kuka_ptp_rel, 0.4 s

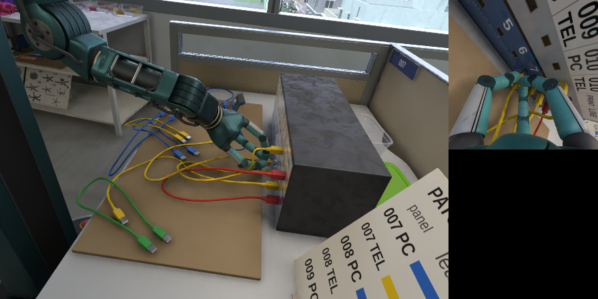R joints 9 4 73 45 -57 19, 560 4 59, 83 -5 -56, 22 -88 41, 4, tips 0 -15 152, 0 0 147, -13 7 151. Torso joints 762. Base. Camera 474 -535 442, -2 82 -57, 100 7 7

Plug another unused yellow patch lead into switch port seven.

PTP_REL {A1 -0.21, A2 1.80, A3 -2.42, A4 0.21, A5 0.54, A6 -0.30}
GRIP(0.0)
SET_middle({middle_x 1.6, middle_y -0.8, middle_z 0.1})
